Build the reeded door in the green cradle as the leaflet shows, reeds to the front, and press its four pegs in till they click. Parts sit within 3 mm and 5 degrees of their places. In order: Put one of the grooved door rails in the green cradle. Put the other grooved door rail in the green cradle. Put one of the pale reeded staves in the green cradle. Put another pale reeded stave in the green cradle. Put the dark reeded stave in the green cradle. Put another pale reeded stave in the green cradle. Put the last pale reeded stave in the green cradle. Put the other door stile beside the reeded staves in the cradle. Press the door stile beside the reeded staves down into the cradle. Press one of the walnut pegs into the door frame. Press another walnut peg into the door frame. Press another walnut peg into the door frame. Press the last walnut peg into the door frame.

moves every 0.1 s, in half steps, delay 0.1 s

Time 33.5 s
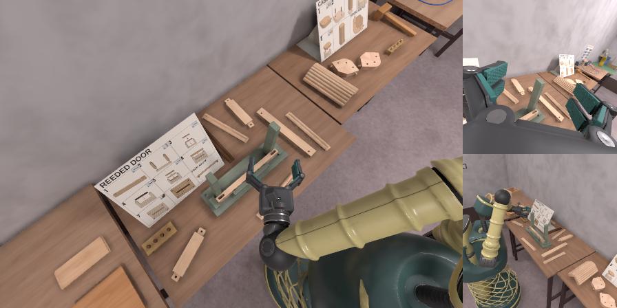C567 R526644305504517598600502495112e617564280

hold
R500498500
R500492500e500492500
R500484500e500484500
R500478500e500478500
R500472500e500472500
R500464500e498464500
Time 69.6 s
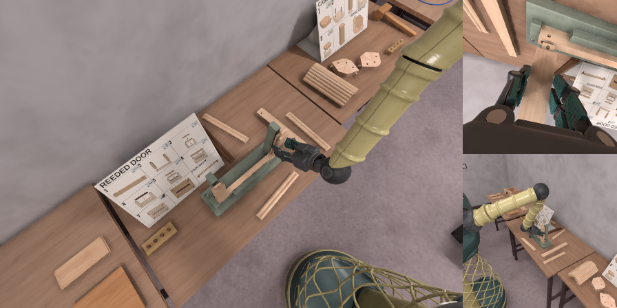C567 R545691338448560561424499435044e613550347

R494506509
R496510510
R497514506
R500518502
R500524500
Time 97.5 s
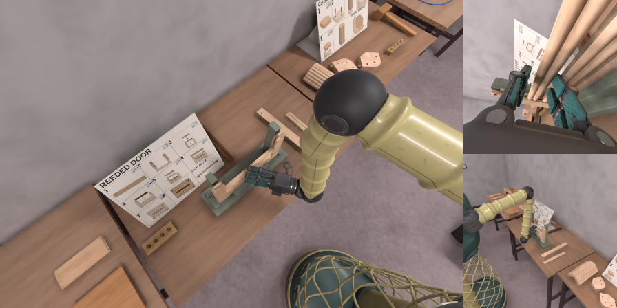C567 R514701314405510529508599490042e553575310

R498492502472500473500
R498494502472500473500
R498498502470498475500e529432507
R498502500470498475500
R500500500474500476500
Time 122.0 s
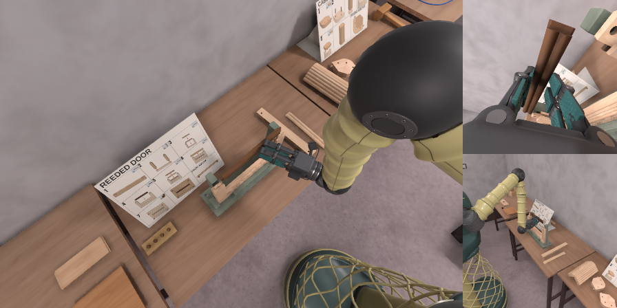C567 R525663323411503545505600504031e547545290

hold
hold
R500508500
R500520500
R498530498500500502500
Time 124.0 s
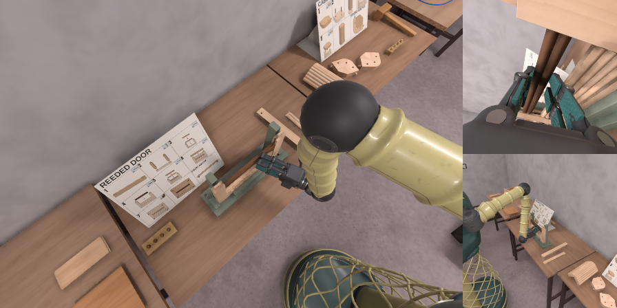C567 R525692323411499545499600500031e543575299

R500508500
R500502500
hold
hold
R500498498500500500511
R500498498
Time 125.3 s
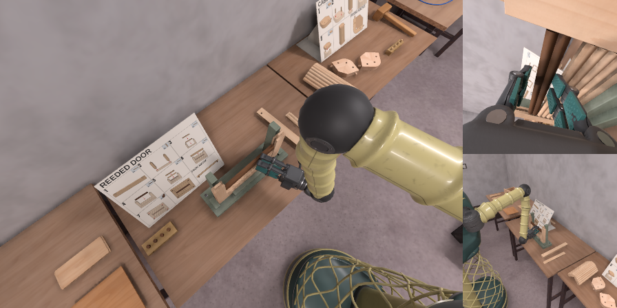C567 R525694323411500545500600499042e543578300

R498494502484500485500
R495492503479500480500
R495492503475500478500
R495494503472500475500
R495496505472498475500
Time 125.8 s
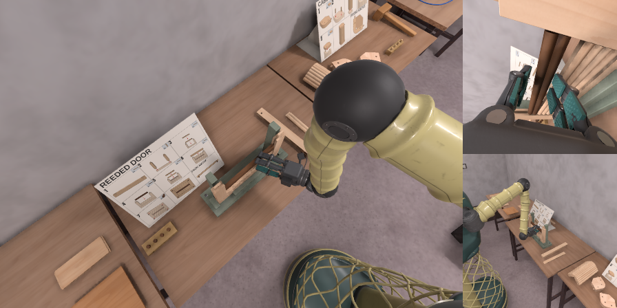C567 R524693324413522543515597481042e545565299

R497498504472498475500e528424500
R495502503472500475500
R498502502472500475500
R505498495475500478500
R512492486479500480500
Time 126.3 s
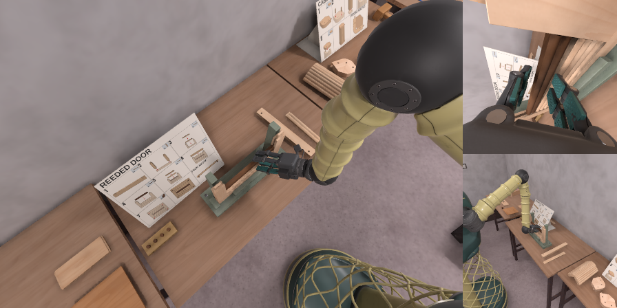C567 R524693325421551533536583458042e552546299

R522478475484500485500
R535468469487498490508
R553472472491498491500
R570482483497496491500e528472515
R580500505504486488500e522492526
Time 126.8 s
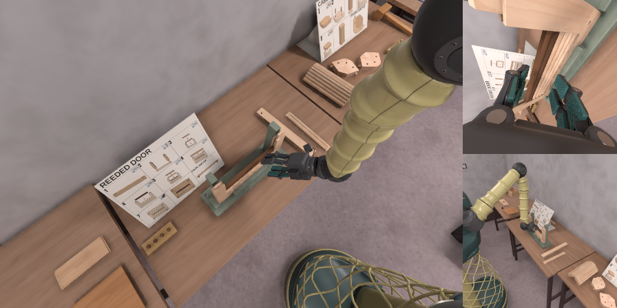C567 R534687318427564525546573449050e559532297

R586516530509474483500
R585526548516464478500
R580530557522456475500
R575534563526456474500
R570536568528458474500
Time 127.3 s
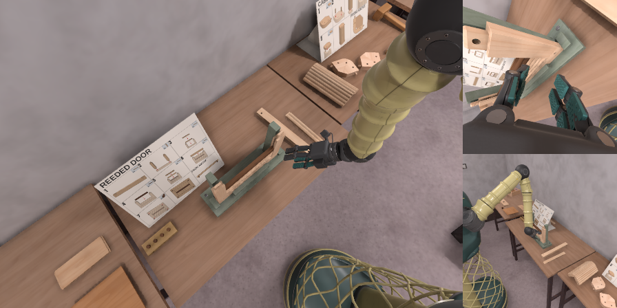C567 R557692329434574514570567477050e561534303

R565538573530460476500e469558503
R561540577532460477500e469566505
R558542580534462477500
R554542581536466477500
R548544583540468478500
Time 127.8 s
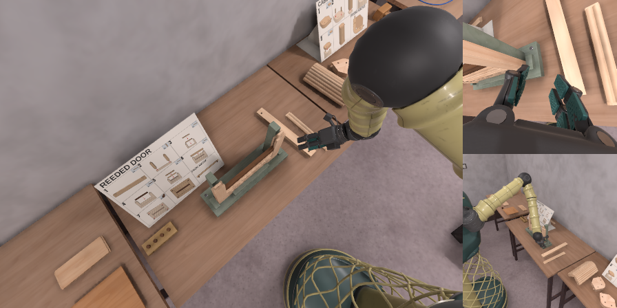C567 R575704352447584515583547528050e551556304

R544544582542470478500
R536544581542474478500
R528544575542478478500
R518540568538482480500
R509536558533486483500
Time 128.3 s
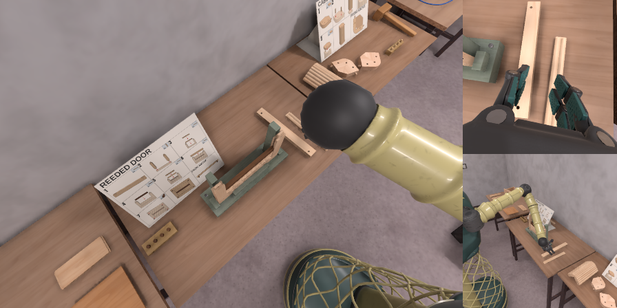C567 R584716373458584534579515560050e542582300

R503532547526490488500e486568484
R498528536517496493500
R496520526511500496500
R494510515
R497504506502500500500
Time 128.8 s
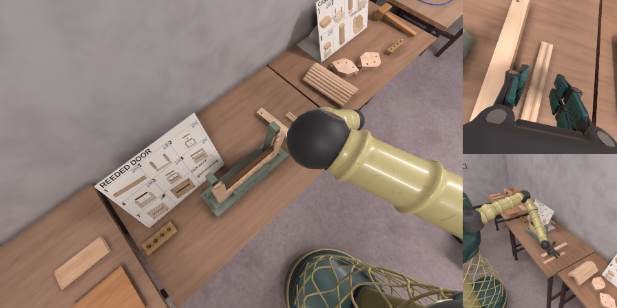C567 R584723382462582543576501565050e540593298

hold
hold
hold
hold
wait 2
R496512499
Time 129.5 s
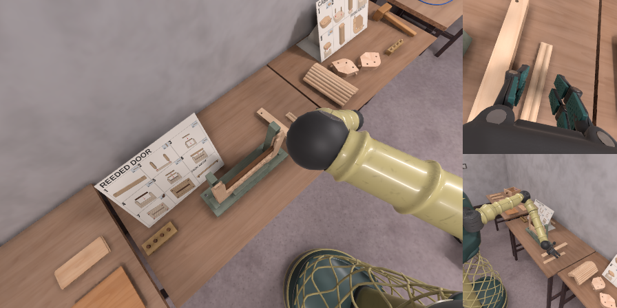C567 R584723382462582543576501565050e540594298

R494524499
R496526497
R500520498
R500510500
R500502500
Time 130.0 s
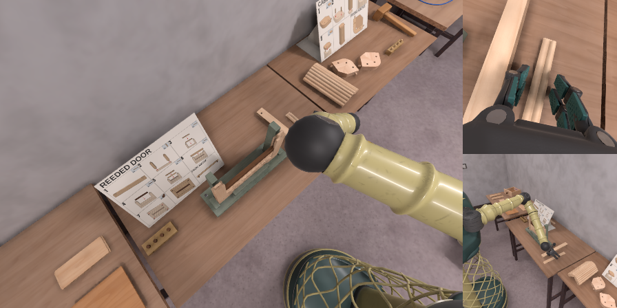C567 R584728382462582543576501565050e541599298

hold
R500498498500500498460
R500498500500500500460
R500498500500500500460
R500500500500500500466
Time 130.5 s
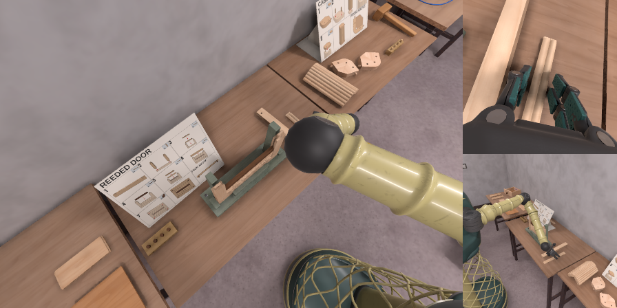C567 R583728382462582543576501565034e541599298

hold
hold
R500492498
R501484496498500502500
R502470490492504509500
R505460483485510516500
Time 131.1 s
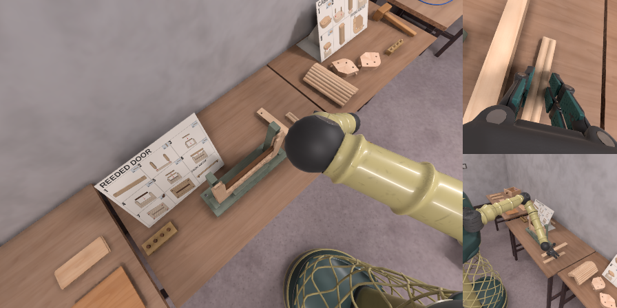C567 R583726382461582542576502565031e541595299

R509454471476518526500
R508452461466526537500e559406576
R505452454459528540500e572402582
R503452454455528539500
R500452451451530539500
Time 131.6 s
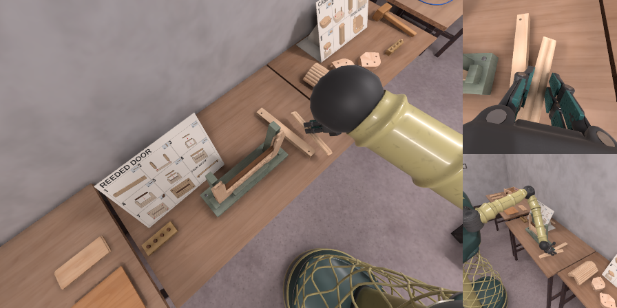C567 R585715374448579532582536545031e552576313

R498452451449530538500
R494450450448530536500
R492450450446530534500
R488450449446530532500
R486450447445528530500
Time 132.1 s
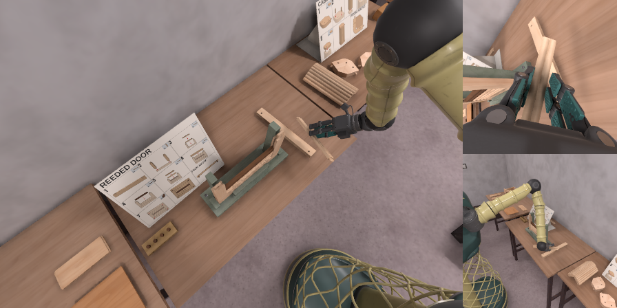C567 R584701360428568515567573490031e578552331

R482448449441528527500
R478450448439528525500
R474450447439528525500
R470452447440528523500
R466452446438528520500
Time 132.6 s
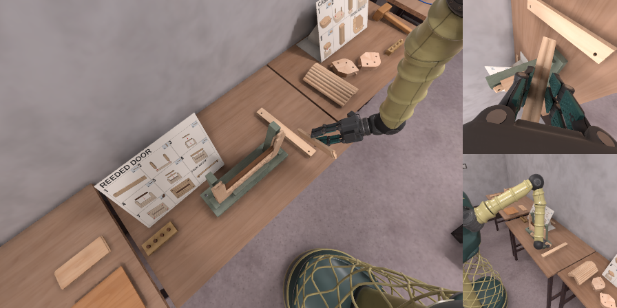C567 R579689348417556504543568440031e593541336

R464454448436526520500e568468517
R460454449434526518500e567474515
R455456452434526518500e561478514
R451460452435526516500e556486515
R447462453435526516500
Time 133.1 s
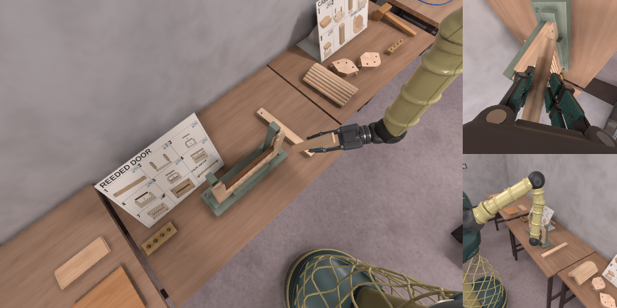C567 R569676334409541499512525404031e610533340

R442464456435524516500
R440468460435524516500
R435470461435524516500
R431474465435524516500
R428480468435524516500
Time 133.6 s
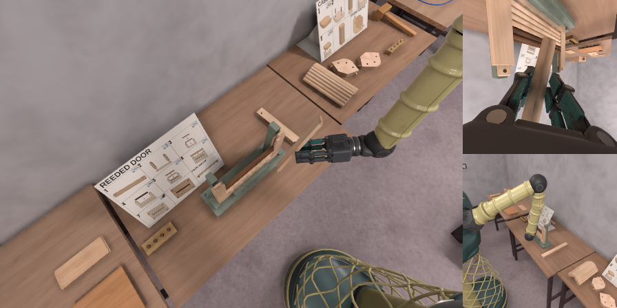C567 R551667322403526502487458410031e626537347

R425484472435524516500
R425488476436522518500
R426492480440522519500
R432496485445520517500
R435498488451518516500
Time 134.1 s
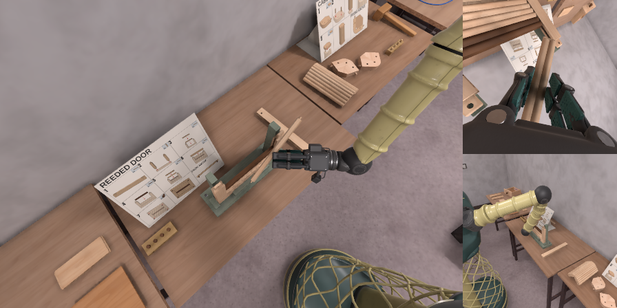C567 R530663315402514512482413453031e629555355

R445500491459514516500
R453502492465512515500
R460502496470512513500
R466504497474510512500
R476502498483506507500
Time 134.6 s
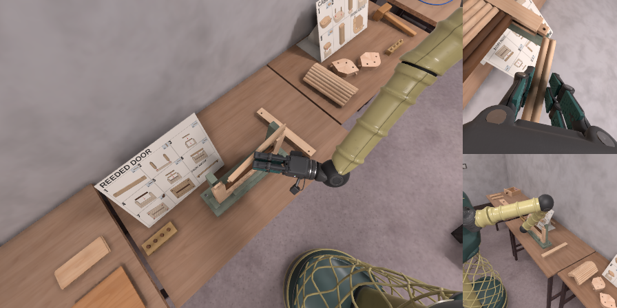C567 R518664313402507521490401486031e625566357

R484500497491504505500
R494500497495502503500
R498500498
hold
hold
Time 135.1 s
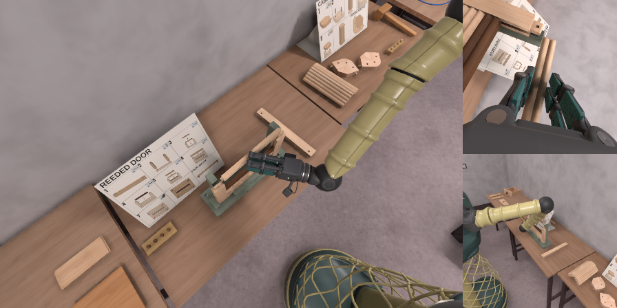C567 R514664313403504524495400496031e622570358

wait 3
R500508500
R500520500
R500530498
R498534498
R498530498
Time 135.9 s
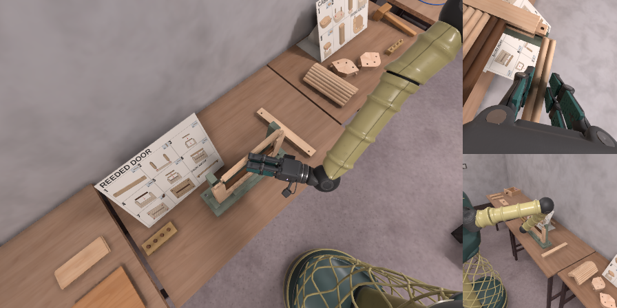C567 R514668313403504524495400496031e620572358

R500524498
R500518498498500500500
R498514498498500502500
R496512497497500504500
R498514498495500505500
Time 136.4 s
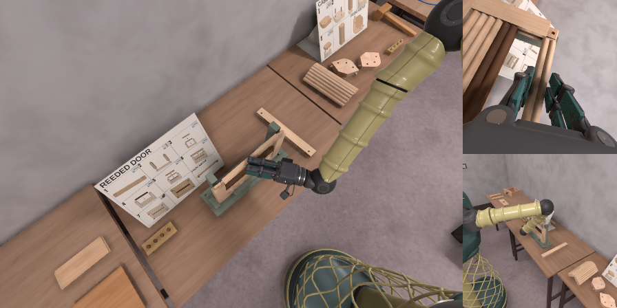C567 R514675313403504524496400497031e616578357

R502520498495500505500
R502528500497500506500
R502536500497500504500
R500536500
R500528500
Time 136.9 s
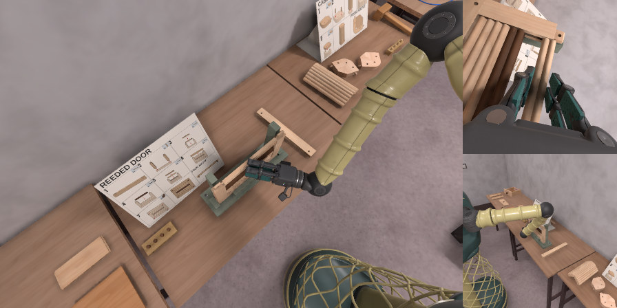C567 R514683313403500524500400501031e613586357

R502518498
hold
R500502498
hold
hold
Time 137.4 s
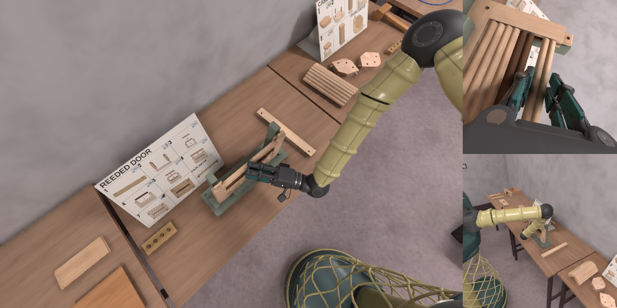C567 R514686313403501524500400501031e612588357

R500498498500500500511
hold
hold
hold
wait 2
R500498500496500497500
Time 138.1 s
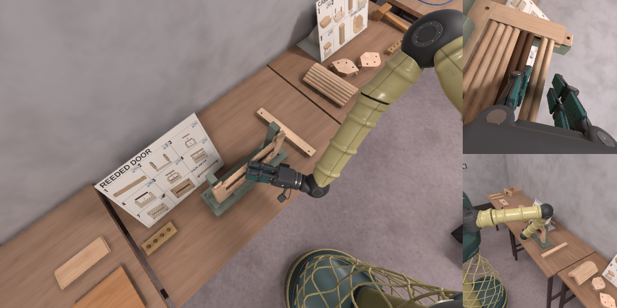C567 R514686313403501524500400501042e612588357

R500496500491500492500
R498494502484500485500
R496492501477500480500
R498492502474500476500
R498494502472498475500
